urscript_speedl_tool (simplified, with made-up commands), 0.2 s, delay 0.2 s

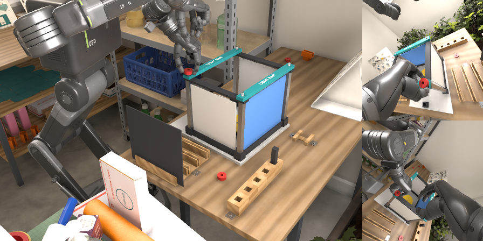R 10 402 1032, 7 100 7, 58 -9 81, 23, tips 15 28 125, 24 66 126, 7 66 126, -10 40 66, -22 39 59. L -3 560 1128, -1 100 -1, -94 -1 33, 15, tips 14 -26 124, 15 -68 126, 6 -43 74, -10 -40 66, -21 -39 60. Base. Camera 1629, -3 56 83, 100 5 0

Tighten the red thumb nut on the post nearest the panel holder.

right: speedl(in_tool([0.003, 0.006, -0.001, 0.00, 0.00, 0.00]), a=5)
right: rq_move(194)
right: set_thumb([0.000, 0.000, 0.000])
right: set_index([0.000, 0.000, 0.000])
right: set_middle([0.000, 0.000, 0.000])
right: set_ring([0.000, 0.000, 0.000])
right: set_little([0.000, 0.000, 0.000])
left: speedl(in_tool([-0.008, 0.001, -0.002, 0.01, -0.03, 1.90]), a=5)
left: rq_move(255)
left: set_thumb([-0.002, -0.007, -0.005])
left: set_index([0.001, 0.006, -0.001])
left: set_middle([0.000, 0.000, -0.005])
left: set_ring([0.000, 0.000, -0.010])
left: set_little([0.005, -0.001, -0.007])
set_base([0.000, 0.000, 0.00])
